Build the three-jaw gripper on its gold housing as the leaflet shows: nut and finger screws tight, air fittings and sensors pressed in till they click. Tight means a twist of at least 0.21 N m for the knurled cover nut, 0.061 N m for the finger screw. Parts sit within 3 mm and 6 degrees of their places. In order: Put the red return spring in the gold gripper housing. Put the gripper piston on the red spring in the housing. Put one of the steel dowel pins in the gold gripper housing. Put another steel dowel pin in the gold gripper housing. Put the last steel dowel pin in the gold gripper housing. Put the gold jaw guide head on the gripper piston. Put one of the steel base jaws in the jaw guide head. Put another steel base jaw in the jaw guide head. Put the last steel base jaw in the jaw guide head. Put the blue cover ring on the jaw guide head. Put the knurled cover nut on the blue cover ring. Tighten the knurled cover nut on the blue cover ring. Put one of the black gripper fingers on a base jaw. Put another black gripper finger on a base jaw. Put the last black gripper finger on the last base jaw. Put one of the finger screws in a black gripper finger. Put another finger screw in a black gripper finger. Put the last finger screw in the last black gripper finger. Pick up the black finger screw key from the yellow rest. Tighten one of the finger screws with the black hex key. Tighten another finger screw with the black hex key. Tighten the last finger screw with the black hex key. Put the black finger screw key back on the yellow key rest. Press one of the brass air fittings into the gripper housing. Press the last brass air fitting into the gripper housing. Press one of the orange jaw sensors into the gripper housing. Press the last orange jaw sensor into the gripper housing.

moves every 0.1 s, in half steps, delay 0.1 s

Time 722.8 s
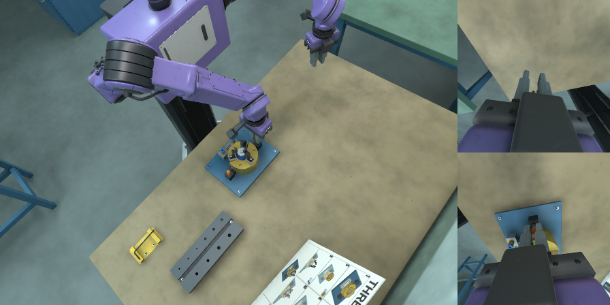C564 R494710358500600500574500433011e440593340 L551696423500600500406500465020e534601494

R500510500
R500512500
R500512500
R500512500
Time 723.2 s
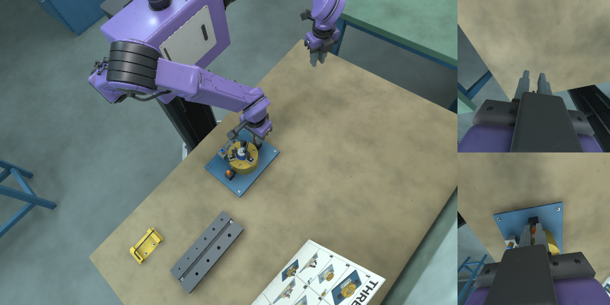C564 R494711358500600500574500433011e441594340 L551696423500600500406500465020e534601494

R500510500
R500512500
R500512500
R500512500
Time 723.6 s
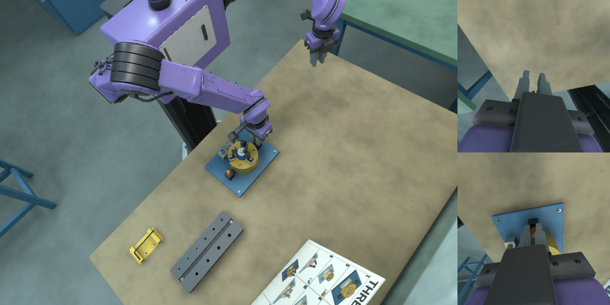C564 R494714358500600500574500433011e443595341 L551696423500600500406500465020e534601494

R500510500
R500508500
R500508500
hold
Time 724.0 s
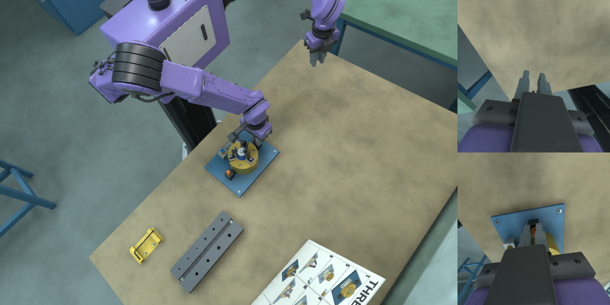C564 R494714358500600500574500433011e443595341 L551696423500600500406500465020e534601494

hold
R500502500
R500496500
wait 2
R500496500500500500500
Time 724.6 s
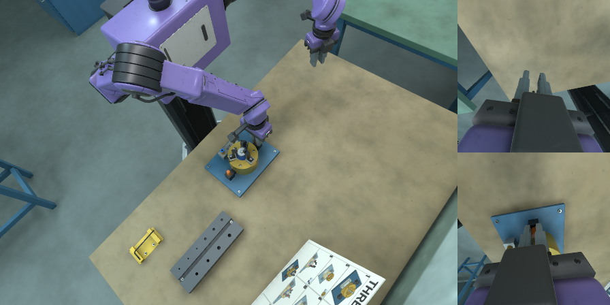C564 R494714358500600500574500433011e443595341 L551696423500600500406500465020e534601494

hold
hold
R500498500500500500519
R500500500
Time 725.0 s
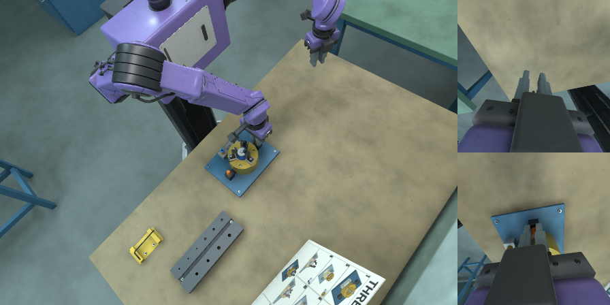C564 R494714358500600500574500433011e443595341 L551696423500600500406500465020e534601494

hold
hold
hold
hold
R500484500e488496492
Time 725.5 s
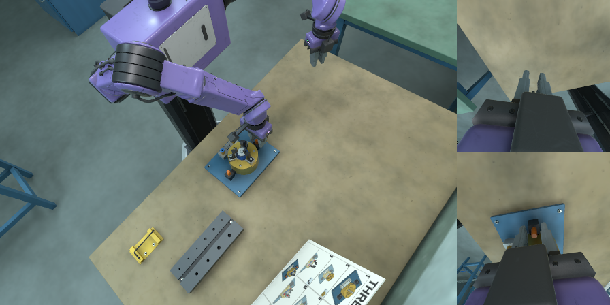C564 R494714358500600500574500433030e443595341 L551696423500600500406500465020e534601494

R499464502
R500432500
R497410498
R490392493
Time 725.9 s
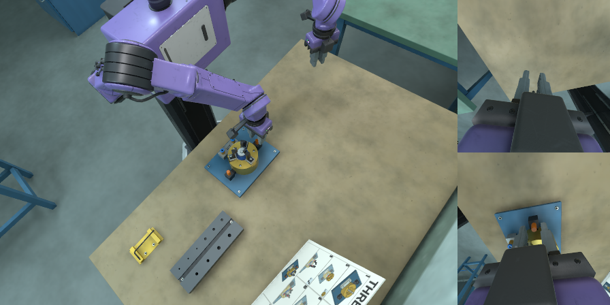C564 R494704357500600500574500433030e437591339 L551696423500600500406500465020e534601494

R478390482
R454410461
R426440439
R407464424e389486457
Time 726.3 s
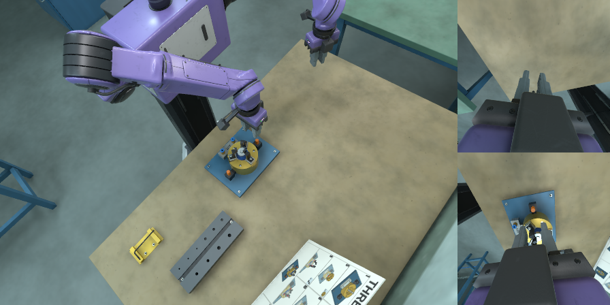C564 R488688352501600500574499433030e421583337 L551696423500600500406500465020e534601494

R401476417e383496458
R400480416e381504464
R400480416e378510472
R400480419e377516481
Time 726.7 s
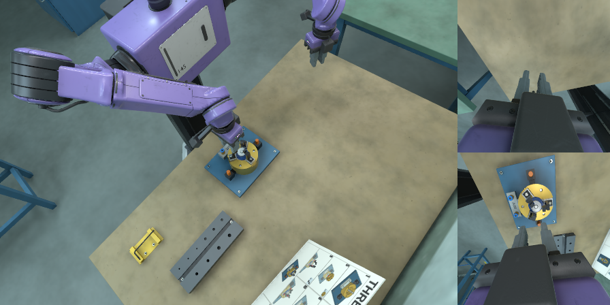C564 R470683337501600500574499433030e399583330 L551696423500600500406500465020e534601495

R402480420e380522488
R410482426e392526494
R421484435e397546484
R428486443e386602453
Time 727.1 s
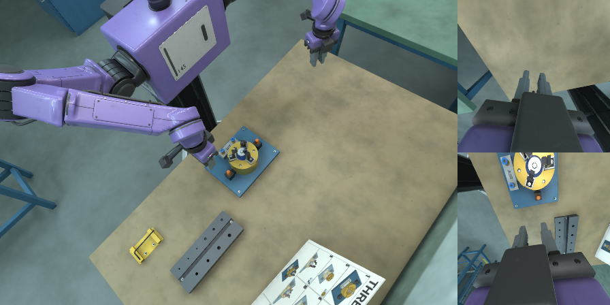C564 R456680325501600500574499433030e382587328 L551696423500600500406500465020e534601495

R430486442e377670432
R428488438e385710438
R421488431e411726463
R413484425e437720488
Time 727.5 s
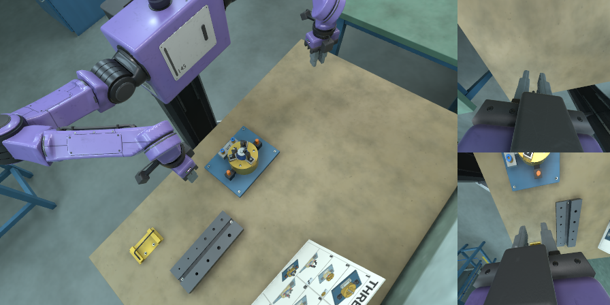C564 R443677315501600501574500433030e361612318 L551696423500600500406500465020e534601495

R410490423e459686513
R416506428e472634527
R430522442e474580531
R455534464e477540526
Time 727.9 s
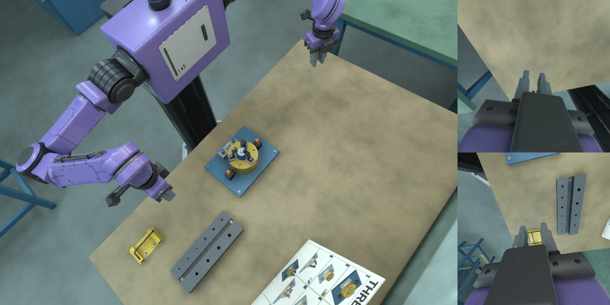C564 R429676302502600501574499433030e352648319 L551696423500600500406500465020e534601495

R478532482
R492522494
hold
hold
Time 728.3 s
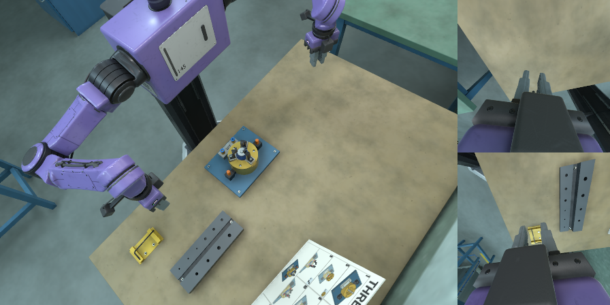C564 R424681298500600500574500433030e349653323 L551696423500600500406500465020e534601494

hold
hold
hold
hold
